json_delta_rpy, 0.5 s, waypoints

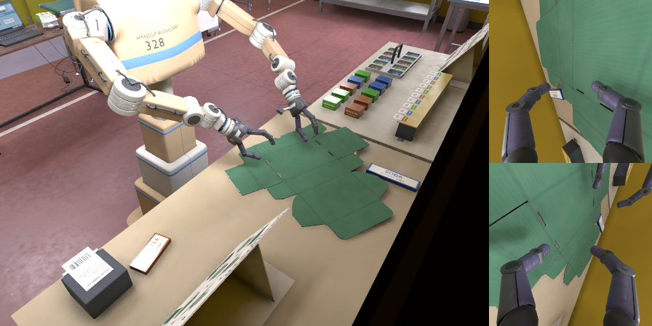R 557 -11 92, 66 48 -58, 47 34 81, 65, tips 0 -42 146, 0 40 147. L 640 171 92, 73 -33 -59, -54 24 -81, 66, tips 0 42 146, 0 -41 147. Base. Camera 1100 -811 831, -48 60 -64, 79 62 -1

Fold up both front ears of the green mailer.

{"right": {"position": {"x": 2.9, "y": 0.4, "z": -4.1}, "rotation": {"roll": 0.3, "pitch": -0.3, "yaw": -1.0}, "thumb": {"thumb_x": 0.0, "thumb_y": 0.0, "thumb_z": 0.1}, "index": {"index_x": 0.0, "index_y": -0.2, "index_z": 0.2}}, "left": {"position": {"x": 9.3, "y": 2.0, "z": -5.5}, "rotation": {"roll": -0.3, "pitch": -1.0, "yaw": 2.5}, "thumb": {"thumb_x": 0.0, "thumb_y": -0.7, "thumb_z": 0.6}, "index": {"index_x": 0.0, "index_y": -0.3, "index_z": 0.0}}, "base": {"forward": 0.0, "left": -0.1, "turn_left": 0.0}}
